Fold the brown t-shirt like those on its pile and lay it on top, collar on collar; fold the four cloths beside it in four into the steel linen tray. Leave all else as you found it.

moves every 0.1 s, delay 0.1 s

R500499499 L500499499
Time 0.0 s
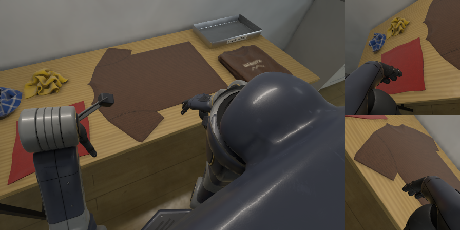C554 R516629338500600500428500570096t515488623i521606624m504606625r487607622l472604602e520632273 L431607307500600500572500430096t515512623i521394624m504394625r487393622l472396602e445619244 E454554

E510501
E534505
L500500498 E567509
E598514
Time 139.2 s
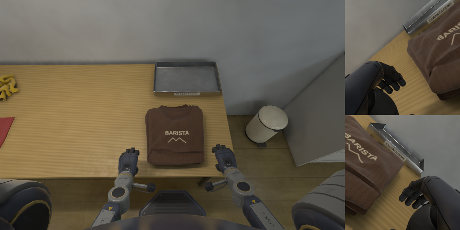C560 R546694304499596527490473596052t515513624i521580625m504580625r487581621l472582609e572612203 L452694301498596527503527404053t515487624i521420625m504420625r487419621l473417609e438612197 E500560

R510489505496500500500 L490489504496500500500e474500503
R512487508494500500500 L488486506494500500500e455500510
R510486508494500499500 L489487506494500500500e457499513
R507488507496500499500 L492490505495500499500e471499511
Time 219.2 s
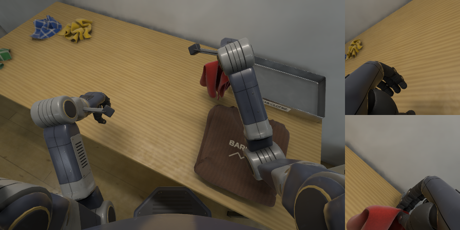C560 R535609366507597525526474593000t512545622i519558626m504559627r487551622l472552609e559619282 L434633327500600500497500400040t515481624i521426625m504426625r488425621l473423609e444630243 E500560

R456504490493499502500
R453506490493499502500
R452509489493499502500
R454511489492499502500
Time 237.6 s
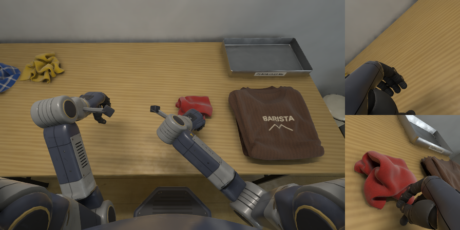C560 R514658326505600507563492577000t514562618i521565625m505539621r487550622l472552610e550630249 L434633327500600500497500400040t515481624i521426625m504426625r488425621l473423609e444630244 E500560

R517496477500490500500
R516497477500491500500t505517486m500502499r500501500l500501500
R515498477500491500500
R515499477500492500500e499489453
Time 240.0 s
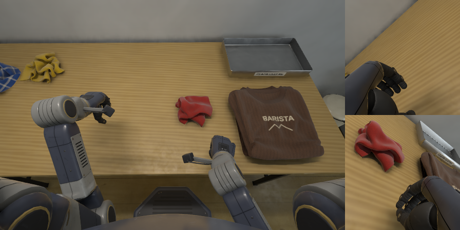C560 R532655301501600506527494596012t515536623i521566625m504560624r488561622l472566610e555615200 L434633328500600500497500400040t515481624i521426625m504426625r488425621l473423609e444630244 E500560

R496492518498493500500t500490501m500507501r499507500
R496493518498493500500
R496494519498494501500
R496496519498494501500r500501500
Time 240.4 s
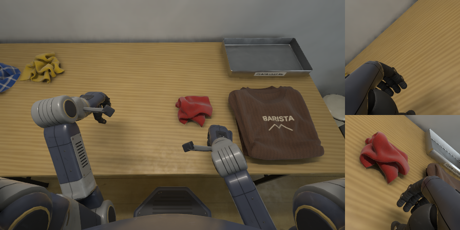C560 R530652309500600502518498598026t515526624i521568626m504567625r487568622l472570609e553622211 L434633328500600500497500400040t515481624i521426625m504426625r488425621l473423609e444630244 E500560

R497497518498493500500m500501500
R496498518498493500500
R496499520499494501500
R496500521500494501500
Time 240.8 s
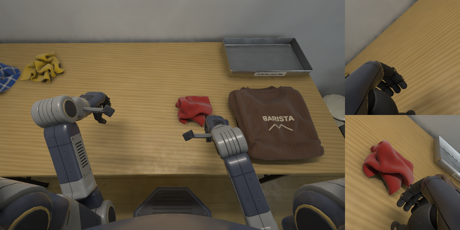C560 R529651318500600500508500600027t515526624i521568626m504568625r487569622l472570609e551627222 L434633328500600500497500400040t515481624i521426625m504426625r488425621l473423609e444630244 E500560

R497501521500494500500
R497502521500494500500
R496503522501494500500
R496504521501494500500
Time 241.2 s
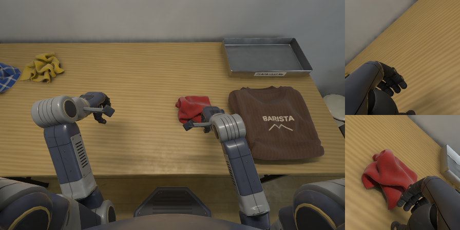C560 R527652328500600499498501600027t515526624i521568626m504568625r487569622l472570609e549629232 L434633328500600500497500400040t515481624i521426625m504426625r488425621l473423609e444630244 E500560

R497505519500494500500
R498505517500494500500
R499506513501494500500
R499508510501495500500
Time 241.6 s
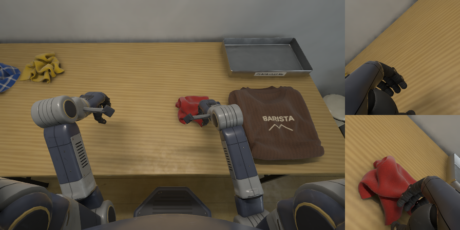C560 R526655335500600499489501599027t515526624i521568626m504568625r487569622l472570609e548630239 L434633327500600500497500400040t515481624i521426625m504426625r488425621l473423609e444630243 E500560

R500513507
R500518504
R500519501
R501516500
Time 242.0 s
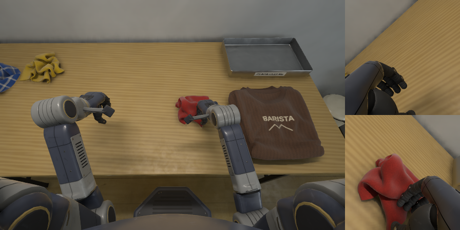C560 R526662338500600499487501599027t515526624i521567625m504568625r487569622l472570609e548630239 L434633327500600500497500400040t515481624i521426625m504426625r488425621l473423609e444630244 E500560

R501513499
R501511499
R501510498i500503500
R501509497498500500500i500504501m500502501
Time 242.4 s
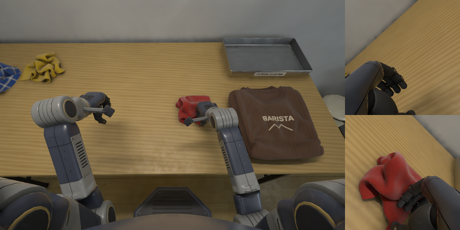C560 R526664339500600502487498599024t515526624i521565624m504566624r487569622l472570609e548630239 L434633328500600500497500400040t515481624i521426625m504426625r488425621l473423609e444630244 E500560

R501509497m500503501
Ri500505502
R501509497498500499500i500506502m500504502
R501507496502500500500
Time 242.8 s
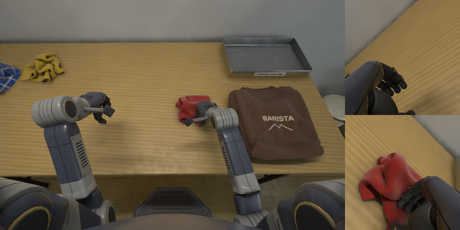C560 R526664339499600502487498599024t515526624i521565625m504566624r487569622l472570609e548630238 L434633328500600500497500400040t515481624i521426625m504426625r488425621l473423609e444630244 E500560

R501506495507500501500i501507502
R501505496509500501500m500504501
R501504497509500501500i501507501m500504501
R501503498505500501500
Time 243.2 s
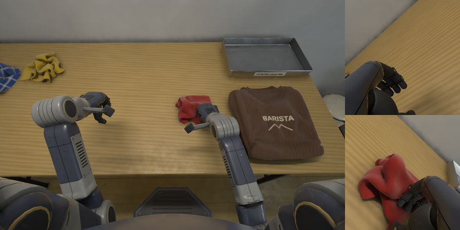C560 R526664338498599516487484598028t515526624i521568626m504569626r487569622l472570609e549629230 L434633328500600500497500400040t515481624i521426625m504426625r488425621l473423609e444630244 E500560

hold
R500503499i500504501
Ri500503501m500499500
Rt500504500i500498500m500495499r500496500l500496500
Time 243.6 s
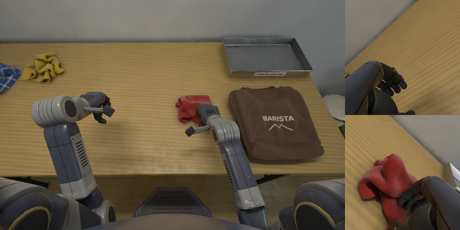C560 R526664338497598517487482598029t515526624i521570626m504571626r487569622l472570609e549629229 L434633328500600500497500400040t515481624i521426625m504426625r488425621l473423609e444630244 E500560

Ri500494500m500494499r500495500l500495500
Rt500504500m500494499r500495500l500495500
Rt500504500i500494500m500494500r500495500l500494500
Ri500492499m500495500r500495500l500494500
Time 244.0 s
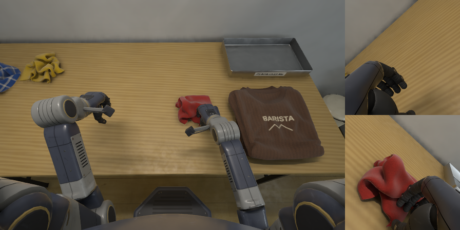C560 R526664338497598518487482598020t515530624i521567626m504565625r487563622l472564610e549629228 L434633328500600500497500400040t515481624i521426625m504426625r488425621l473423609e444630244 E500560

Rt500503500i500492499m500495500r500495500l500494500
Rt500504500i500492499m500494499r500495500l500494500
Ri500498499m500494500r500495500l500494500
Rt500504500m500495500r500495500l501494500
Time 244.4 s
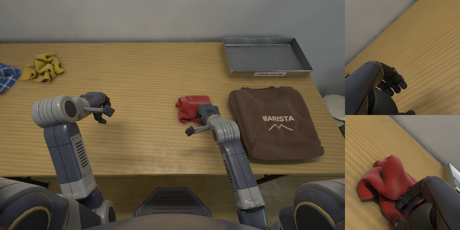C560 R526664338497598518487482598011t515534624i521562626m504559625r487557622l472556610e549629229 L434633328500600500497500400040t515481624i521426625m504426625r488425621l473423609e444630244 E500560

Rt500504500m500495500r500494500l501494500
Rt500505500m500494500r500494500l500494499
Rt500505500i499500500m500494500r500494500
Rt500505500m500494499
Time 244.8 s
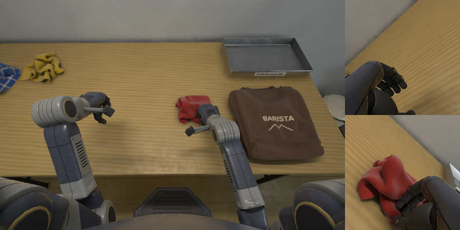C560 R526664338497598517487482598004t515538625i521563625m504553626r487550622l472549609e549629229 L434633328500600500497500400040t515481624i521426625m504426625r488425621l473423609e444630244 E500560

Rt500506500m500494499
Rt500506499
Rt499507499
Rt500508497i500496499m501497498r500503500l501504500
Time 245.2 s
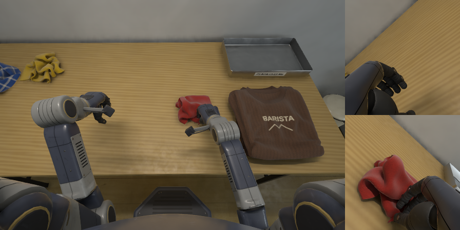C560 R526664338497598517487482598000t516543625i521564625m504549626r487547622l472549609e549629229 L434633328500600500497500400040t515481624i521426625m504426625r488425621l473423609e444630244 E500560

Rt502522490i500488496m501493496
Rt504533481i499481493m501490494r500502500l500503501
R500502498t504533480i499479492m501490494
R500499496t503526484
